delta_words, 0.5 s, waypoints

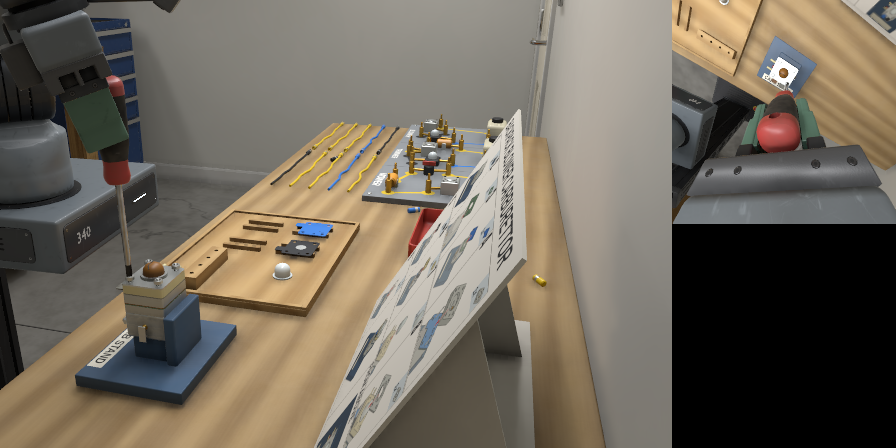R -217 136 592, 25 96 14, 44 2 -90, 32. Base. Camera 1221, 0 36 93, 100 -1 0

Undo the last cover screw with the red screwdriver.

R right 2 down 1 near 3 ccw 22 close 32 B500500500
